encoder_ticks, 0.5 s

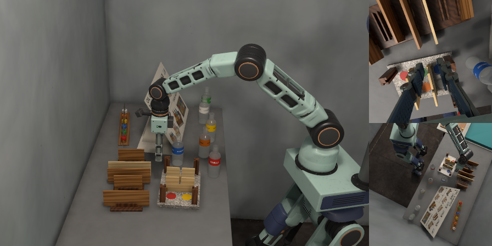R joints 12 46 -20 81 18 56 -23, 559 -251 141, 1 0 -100, -24 -97 0, 30. Torso joints 380. Base. Camera 805 1112 1110, -21 -83 -51, -97 22 4
2190,2566,1816,2964,2247,2689,1785,30,380,0,0,2048

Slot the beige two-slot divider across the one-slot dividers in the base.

2254,2755,1840,2604,2252,2830,1800,30,380,0,0,2048
